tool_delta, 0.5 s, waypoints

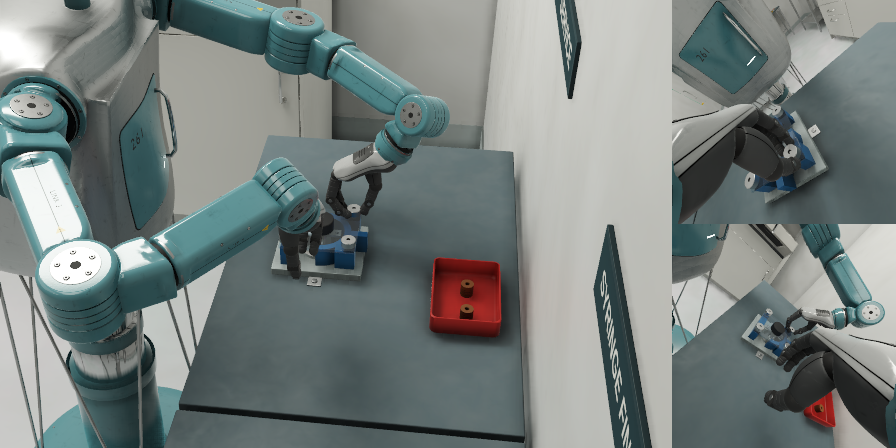R -48 909 1110, 0 100 0, 29 -1 96, 41, tips 15 19 124, 24 75 125, 7 75 125. L 34 990 1344, 0 100 0, 100 0 -2, 16, tips 17 -31 124, 24 -64 126, 6 -59 124. Base. Camera 1062, 0 61 80, 100 0 0

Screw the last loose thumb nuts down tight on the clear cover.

R500500500500500500501t499500500i500500500m500500500 L502501499500500500507t499504500i500496500m500496500 B500500500
